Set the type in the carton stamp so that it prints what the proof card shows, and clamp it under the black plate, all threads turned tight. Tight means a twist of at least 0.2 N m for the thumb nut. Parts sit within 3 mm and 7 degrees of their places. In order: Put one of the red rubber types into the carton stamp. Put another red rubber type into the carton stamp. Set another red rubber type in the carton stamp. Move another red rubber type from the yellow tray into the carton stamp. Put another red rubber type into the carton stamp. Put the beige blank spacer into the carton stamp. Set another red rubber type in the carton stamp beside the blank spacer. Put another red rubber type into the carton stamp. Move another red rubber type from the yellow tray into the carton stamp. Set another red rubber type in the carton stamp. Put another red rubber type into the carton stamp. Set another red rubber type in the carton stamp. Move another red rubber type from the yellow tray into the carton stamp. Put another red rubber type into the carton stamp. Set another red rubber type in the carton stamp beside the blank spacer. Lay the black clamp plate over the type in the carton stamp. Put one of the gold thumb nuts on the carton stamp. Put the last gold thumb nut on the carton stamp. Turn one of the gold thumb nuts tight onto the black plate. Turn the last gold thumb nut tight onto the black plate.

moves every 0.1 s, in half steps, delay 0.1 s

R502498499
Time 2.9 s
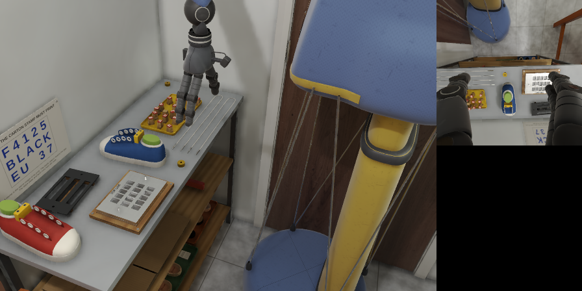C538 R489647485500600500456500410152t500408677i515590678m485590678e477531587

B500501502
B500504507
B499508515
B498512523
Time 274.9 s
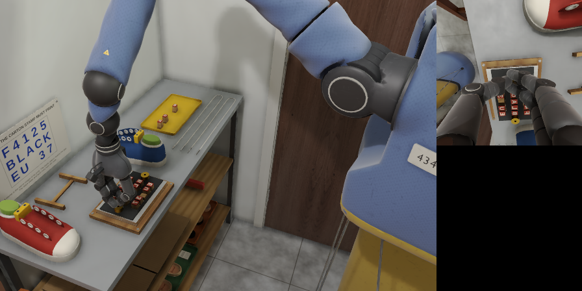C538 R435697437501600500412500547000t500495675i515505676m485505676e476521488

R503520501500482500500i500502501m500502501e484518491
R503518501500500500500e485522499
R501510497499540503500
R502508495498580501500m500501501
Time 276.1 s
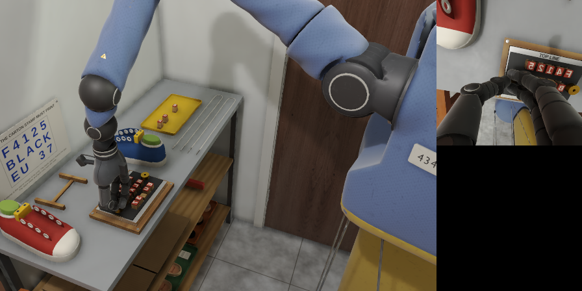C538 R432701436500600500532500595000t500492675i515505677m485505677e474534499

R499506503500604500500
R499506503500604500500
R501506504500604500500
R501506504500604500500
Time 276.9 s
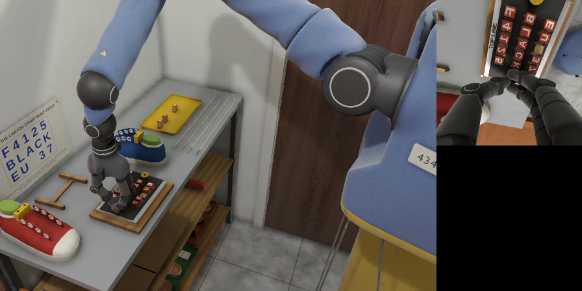C538 R432701438500600500596500473000t500492676i515505677m485505677e475545511

R506506504500600500500i500501501
R505506502500600500500
R507506502500598500500
R508506503500600500500
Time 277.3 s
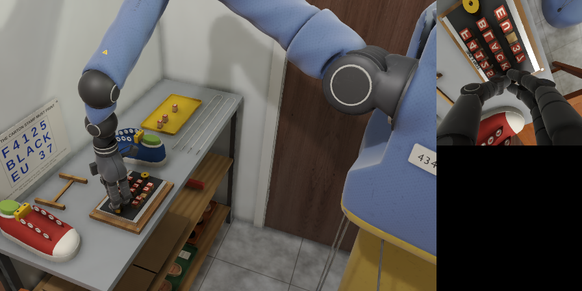C538 R432701439500600500554500416000t500492676i515504677m485505677e476549515

R507506502500600500500
R509506501500598500500
R509506501500598500500
R508506499500598500500
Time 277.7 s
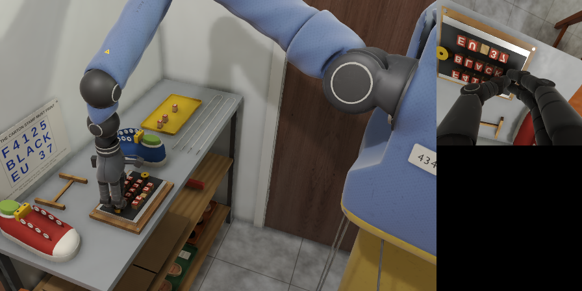C538 R433701439500600500486500401000t500492676i515504677m485505677e477552518

R508506499500600500500
R508506499500588500500i500502501
R506506500502552499500
hold
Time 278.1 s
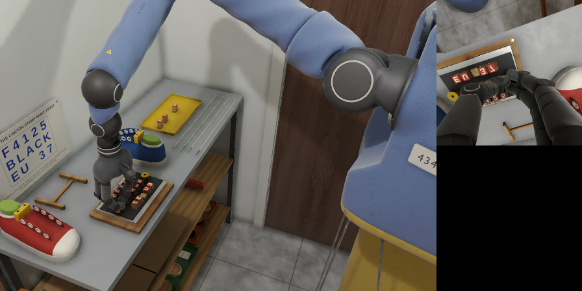C538 R434701439499600500429500430000t500492676i515504677m485505677e477556520

R504506500499504498500
hold
R505506502500500500500
hold
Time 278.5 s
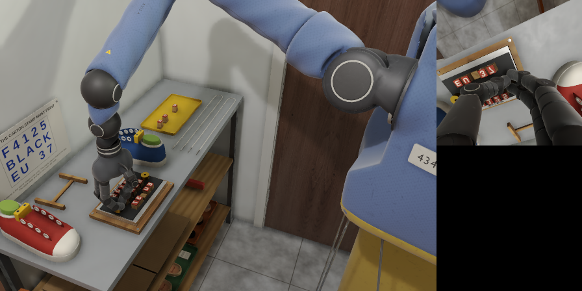C538 R434701439500600500427500432000t500492676i515504676m485505677e477556520

hold
R503496501
R503488501500494500500
R501488502500460500500
R501490502500424500500m500499500e498482488
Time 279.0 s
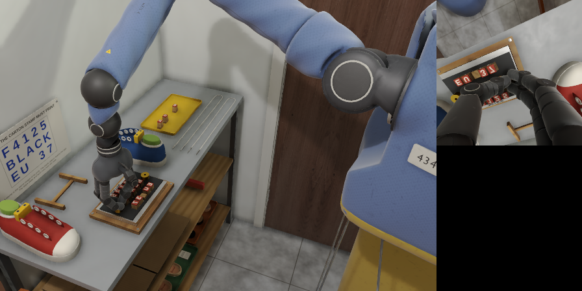C538 R434701439500600500428500430000t500492676i515505677m485506678e478556520

R501496502500406500500
R499498503500402500500
R496496501500402500500i500499500
R496496501500402500500t500502500
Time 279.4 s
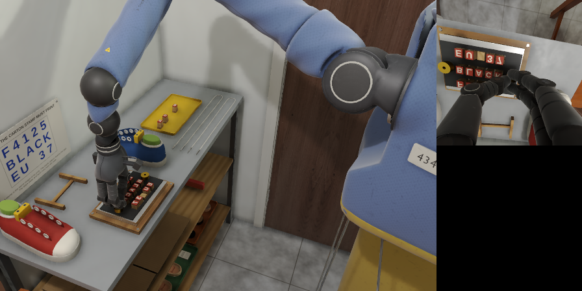C538 R434700439500600500483500401000t500492676i515505677m485505678e477551518

R497496499500402500500
R499498496501402502500
R499496496501400502500t500501500
R499498496500402500500
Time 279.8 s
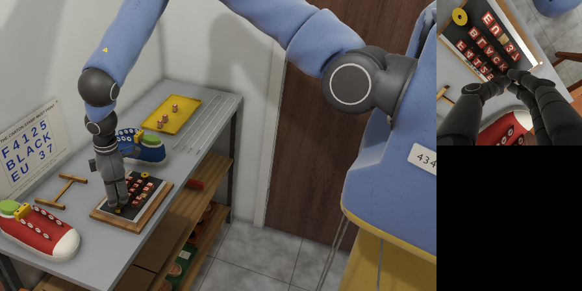C538 R432700439500600500553500415000t500492676i515505678m485506678e477548515

R499496496500402500500i500499500
R500496496500400500500i500499500e493482477
R502496495500402500500i500500499m500500499
R504498494500402500500i500501500m500500499
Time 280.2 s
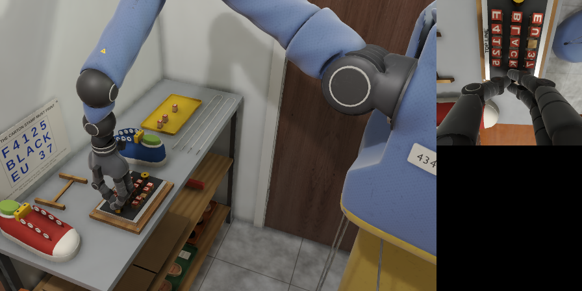C538 R431700438500600500596500472000t500492676i515505678m485506678e476544511

R504496494500402500500i500500499m500499500
R504496494500402500500t500502499i500499500
R505498496498402501500
R507498495498402501500
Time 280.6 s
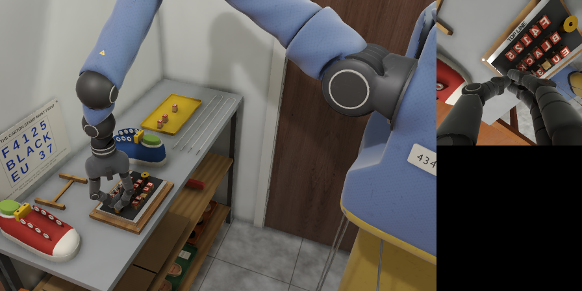C538 R432700437501600501590499544000t500493676i515506677m485506678e475540506

R507496497500402500500t500501500m500499500e496478472
R507496495500400500500e495476470
R507498497500398500500e496478472
R507496502500398500500t500501500i500499500m500500499e496478474
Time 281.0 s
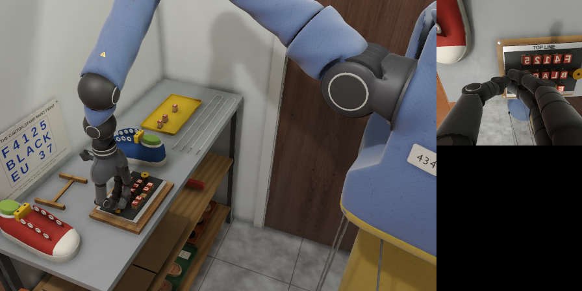C538 R433700436500600501538499593000t500493677i515506678m485506678e474534500

R509496501498400501500i500501500
R509496501498402501500i500501500
R510498503500402500500i500499500
R508498503500402500500i500499500m500499500
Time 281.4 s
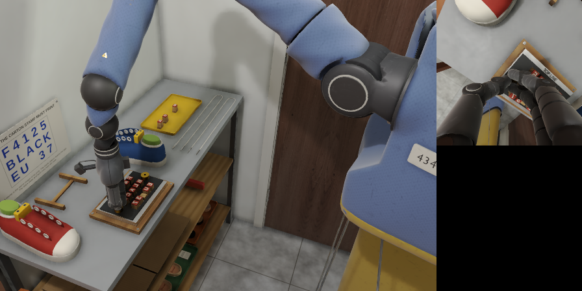C538 R434700436500600500466500594000t500493677i515507678m485507678e474529495

R505496502500402500500e496482467
R506502504500422500500
R503510503500462500500
R503514501498512501500
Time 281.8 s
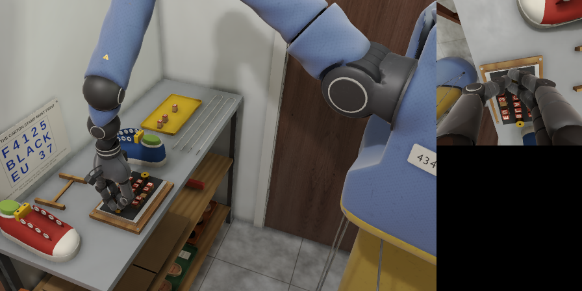C538 R435700437500600501414500552000t500493677i515506678m485507678e474524488

R501510497498560501500
R500508496499590498500
R499508496499602498500e490540530
R499508496500602500500
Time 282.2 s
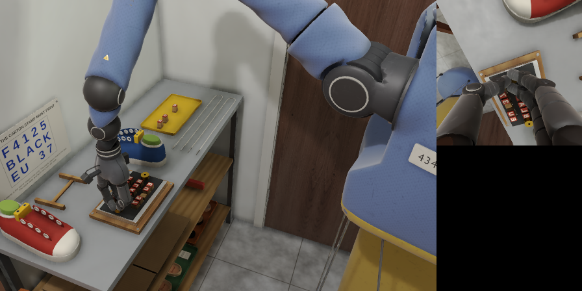C538 R434701437500600500435500576000t500493677i515505677m485506677e474527492

R499508498500602500500
R499508498498600501500
R498508501498602501500
R498508501500604500500
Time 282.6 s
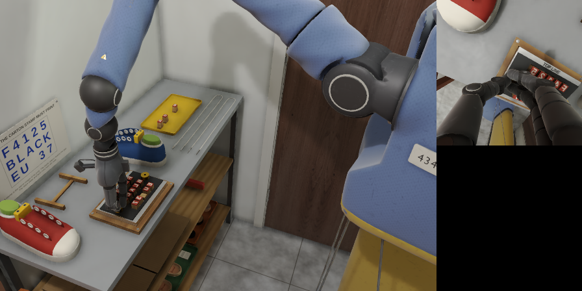C538 R433701436500600500503500600000t500493677i515505677m485506677e474533498

R499508503500606500500
R499508503500604500500e495538526
R501508502498602501500t500501499e496534523
R501508504500602500500
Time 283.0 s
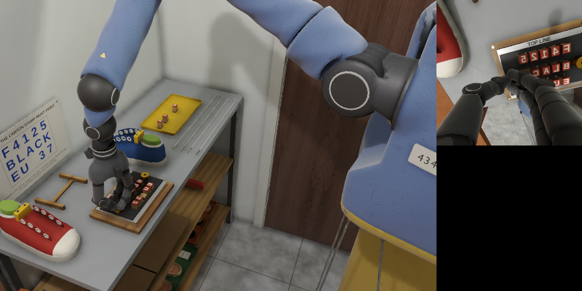C538 R432701437500600500570500571000t500493677i515505677m485506677e474539504

R501508504500602500500
R502508506500600500500t500502499i500501500m500499500
R504508505498600501500i500501500
R504508505500600500500
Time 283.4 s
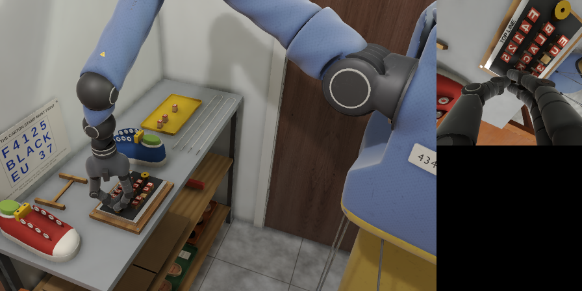C538 R431701438500600500600500506000t500492676i515504677m485506677e475543509

R504506505500602500500t500503499i500500501
R505506502500602500500m500499501
R505506502500602500500
R506506504500600500500t500502500
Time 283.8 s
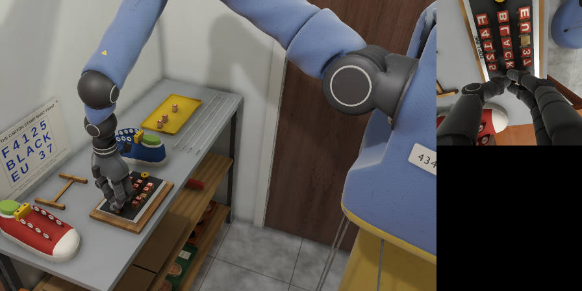C538 R432701439500600500584500446000t500493676i515504677m485506677e476548514

R508508503500600500500
R509508501500600500500t500501499i500501500m500500501
R509508501502602499500t500501499i500502501
R509506501502602499500t500505498i500499500m500498500
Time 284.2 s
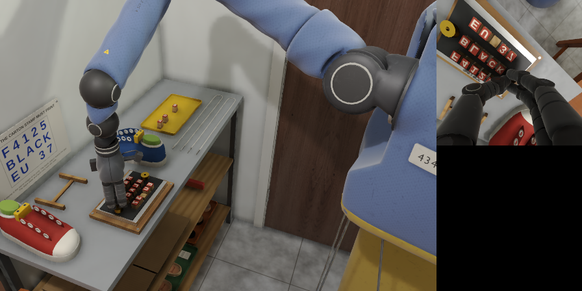C538 R433701439500600499527499404000t500492677i515504677m485505677e477551517

R508506499500602500500t500515493i500491496m500491496
R508506499500602500500t500516492i500490496m500489496
R508506499500596500500t500512494i500493497m500492497
R506506500500562500500t500525485i500482491m500481491
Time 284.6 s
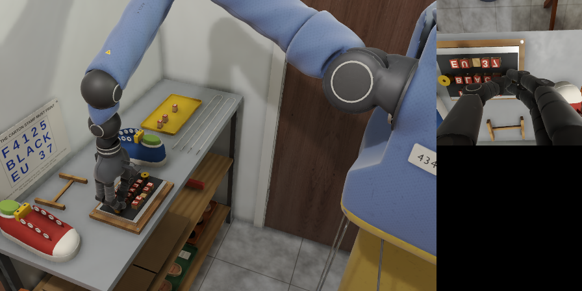C538 R434701439500600500448500415000t500493676i515503676m485504677e477555519

hold
hold
Rt500524486
R504504500
R504494500
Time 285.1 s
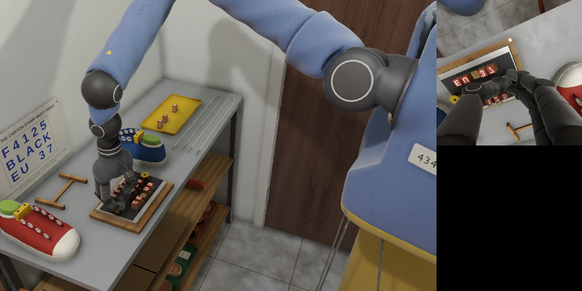C538 R434701439500600500428500431000t500494676i515502676m485502676e477556520

R504486500499496498500e503488497
R501486502500462500500t500506497i500498499m500498499
R500490504500424500500t500505498
R499496503500406500500t500506497
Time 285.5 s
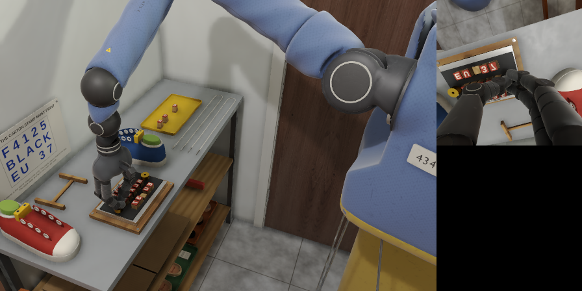C538 R434700439500600500442500419000t500494676i515503677m485504677e478554519

R496496501500402500500t500509495i500494497m500494497
R496496501500402500500
R497496499500402500500t500511495i500493497m500492497
R497498499501402502500t500515492i500490495m500490495
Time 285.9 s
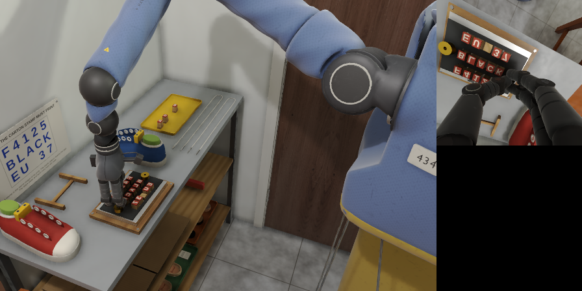C538 R433700439501600500510500400000t500494675i515503677m485504677e478550517

R499498498501402502500t500510495i500494497m500494497
R499496496500402500500t500505497i500498499m500498499
R499496496500400500500t500502499i500499500m500500499
R499498496500402500500t500499500i500502501m500502501
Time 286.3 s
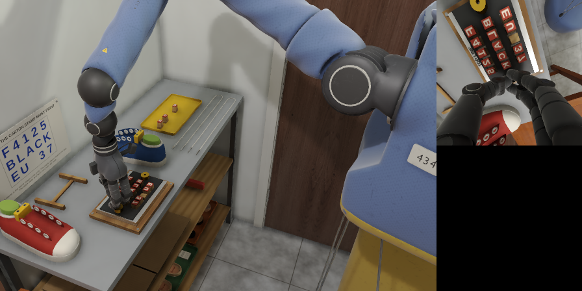C538 R432700439500600500574500432000t500494675i515504677m485504677e477547514

R500498496500402500500t500499500i500502501m500502501
R502496495500402500500
R502496495500402500500e493480477
R504496494500402500500
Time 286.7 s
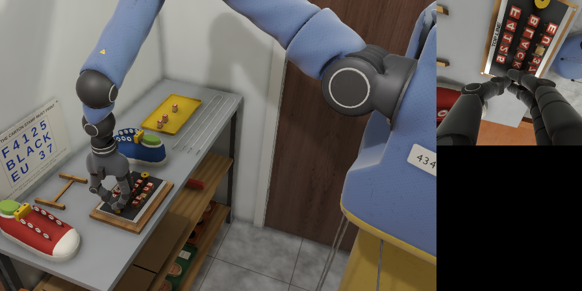C538 R431700438501600500600499499000t500493676i515505677m485505677e476544510

R504496494498402501500
R507498495498400501500
R507498495500400500500
R507496495501398502500
